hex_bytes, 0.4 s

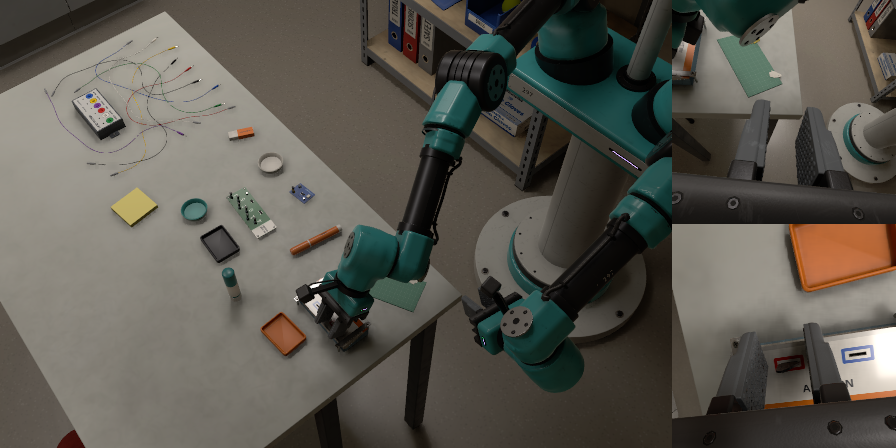R -71 1238 639, -41 86 -32, -61 0 79, 32. L 190 1098 600, -44 46 77, 87 -2 50, 24. Camera 1280, -4 82 58, 100 5 0

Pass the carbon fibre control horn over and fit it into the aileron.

818806736800800800A908017FF801800800800BED
